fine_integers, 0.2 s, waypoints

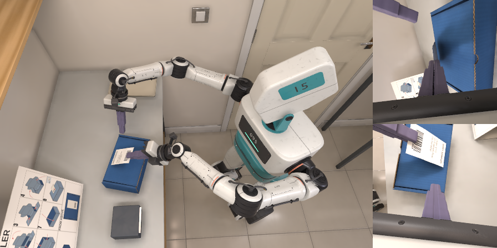R 615 -329 988, 24 34 -91, 81 -58 0, 0. L 624 -192 987, 71 -50 -50, -40 31 -87, 0. Base. Camera 611 316 2005, -23 -46 -86, -90 43 1
61488,-32867,98818,-25690,-13244,-5577,0,62421,-19230,98686,-10704,21232,-12100,19,0,0,0

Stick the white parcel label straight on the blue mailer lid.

62850,-30810,98447,-25703,-13243,-5596,0,61902,-18821,97278,-10690,21216,-12124,0,13,0,-1
